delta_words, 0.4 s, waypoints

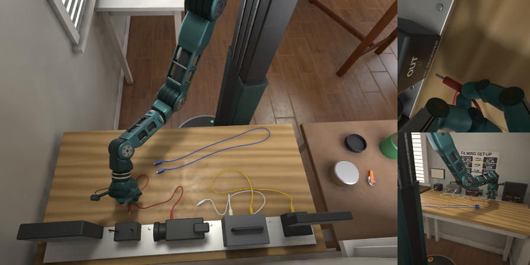R -230 902 164, -1 96 -28, 3 28 96, 13, tips 0 29 106, 6 3 149, -7 4 149. Base. Camera 967, 3 89 46, 100 -3 0

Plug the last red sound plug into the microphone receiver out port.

R right 1 down 4 near 20 tipaway 0 open 1t500500500i486492490m514492490
